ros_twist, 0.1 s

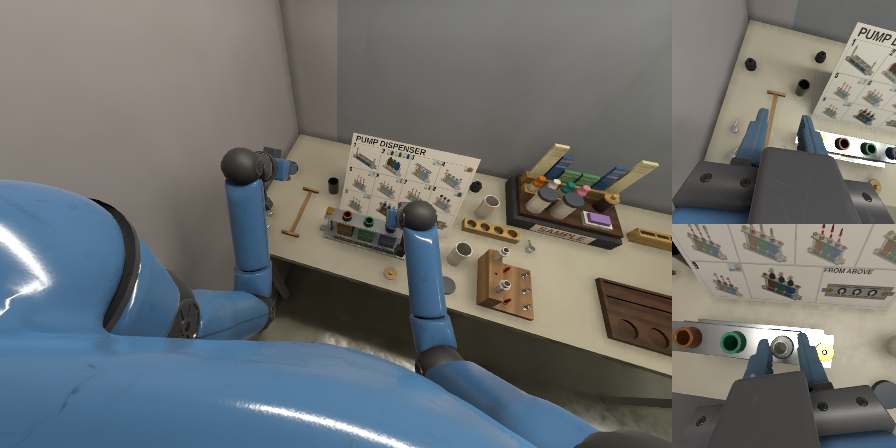R 565 -26 974, 48 14 -87, 26 -97 -1, 33. L 543 313 1122, 71 2 -71, 4 -100 0, 38. Base. Head 18 58. Camera 96 21 1653, 50 16 -85, 31 -95 0

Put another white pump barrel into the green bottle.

right_twist: {linear: {x: 0.005, y: -0.213, z: 0.065}, angular: {x: 0.00, y: 0.00, z: 0.00}}
right_gripper: {position: 0.033}
left_twist: {linear: {x: 0.000, y: 0.000, z: 0.000}, angular: {x: 0.00, y: 0.00, z: 0.00}}
left_gripper: {position: 0.038}
cmd_vel: {linear: {x: 0.000, y: 0.000}, angular: {z: 0.00}}
head: {pan: 0.00, tilt: 0.00}
